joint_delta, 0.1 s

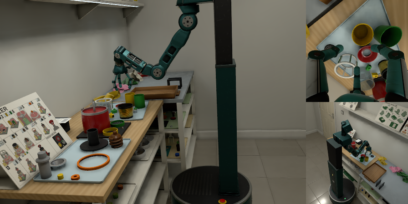R joints -3 30 98 -35 -103 -135, 544 -41 921, -1 0 -100, -53 85 0, 79, tips 0 -48 152, 42 24 152, -41 24 152. Torso joints 665. Base. Camera -106 1773 1320, 23 -94 -26, -97 -22 -9

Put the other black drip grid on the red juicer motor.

R509553416512537510501t500500500i500500500m500500500 B500500500
